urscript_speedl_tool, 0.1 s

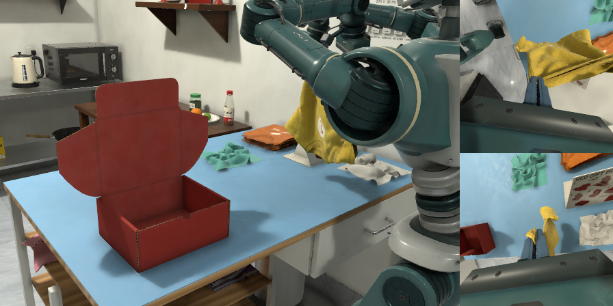R 240 198 1365, -24 97 9, 74 12 67, 3. L 349 185 1201, 17 95 28, -24 -24 94, 3. Base. Camera 570, 1 33 94, 100 -3 0

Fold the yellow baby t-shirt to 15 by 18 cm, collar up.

speedl(in_tool([0.023, -0.037, 0.001, -0.04, 0.04, -0.24]), a=5) # right
rq_move(255) # right
speedl(in_tool([-0.055, 0.008, 0.012, -0.04, -0.07, -0.13]), a=5) # left
rq_move(255) # left
set_base([0.000, 0.000, 0.00])
